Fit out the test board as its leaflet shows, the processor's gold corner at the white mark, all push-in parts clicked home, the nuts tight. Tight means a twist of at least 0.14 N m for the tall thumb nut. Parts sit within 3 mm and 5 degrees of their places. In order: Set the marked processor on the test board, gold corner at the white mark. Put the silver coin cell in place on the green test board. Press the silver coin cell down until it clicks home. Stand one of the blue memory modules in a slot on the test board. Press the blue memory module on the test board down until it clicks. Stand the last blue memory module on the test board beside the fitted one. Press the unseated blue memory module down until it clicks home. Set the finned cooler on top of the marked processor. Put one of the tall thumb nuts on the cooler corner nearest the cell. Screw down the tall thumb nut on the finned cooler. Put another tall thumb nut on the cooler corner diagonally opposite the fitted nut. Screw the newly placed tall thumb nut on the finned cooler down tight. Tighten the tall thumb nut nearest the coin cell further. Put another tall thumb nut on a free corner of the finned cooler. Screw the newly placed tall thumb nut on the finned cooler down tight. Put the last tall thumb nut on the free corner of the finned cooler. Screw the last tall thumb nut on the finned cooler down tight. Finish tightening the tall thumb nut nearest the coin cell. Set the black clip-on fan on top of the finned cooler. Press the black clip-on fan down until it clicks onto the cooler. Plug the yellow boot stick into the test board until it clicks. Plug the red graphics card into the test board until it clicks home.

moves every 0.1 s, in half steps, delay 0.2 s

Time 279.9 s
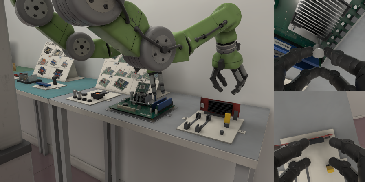C514 R584541437530591530571500429030t518477647i518523647m482523647r482477647e505504373 L525558480520598496520500598012t519512646i518484646m482497645r482505645e447506442

L494496487500574500500
L492496489500574500500
L490496490500572500500
L490496490500568500500
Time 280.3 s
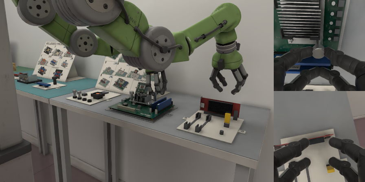C514 R584541437530591530571500429030t518477647i518523647m482523647r482477647e505504373 L524558478515598486567500574012t518512646i518484646m482497645r482505645e450502444

L493496493500544500500
L494496495499518498500
hold
hold
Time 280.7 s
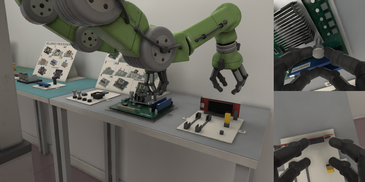C514 R584541437530591530571500429030t518477647i518523647m482523647r482477647e505504373 L523558477509598481590500543012t518512646i518484646m482497645r482505645e452500446

L496496498500498500500t500467479i500545469m500541465r500459467
L496496501500494500500t500488495i500518493m500517491r500483492
L497496500500480500500t500501500i500500501m500500501r500500501
L500498503500460500500t500501500i500499500m500499500r500501500
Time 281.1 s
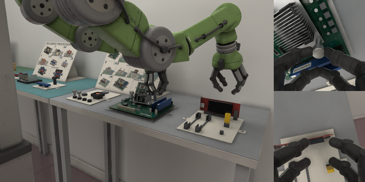C514 R584541437530591530571500429030t518477647i518523647m482523647r482477647e505504373 L523558477509598481590500543012t519512646i518484646m482497645r482506645e452500446

L502498506500428500500t500501499i500498499m500499499r500501499
L504498509500400500500t500501499i500498499m500499499r500501499
L504500509500388500500t500505500i500495500m500494500r500506500
L503500510500392500500t500507500i500494500m500487500r500510500
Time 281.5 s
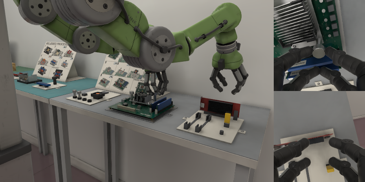C514 R584541437530590530571500429030t518477647i518523647m482523647r482477647e505504373 L524557478516598486566500575018t519516646i518482646m482494646r482508646e449504444

L499498508500426500500i500496501r500510501
L498498504500464500500t500497500i500503500m500503500r500498501
Lt500496501m500503501r500497501
Li500505500
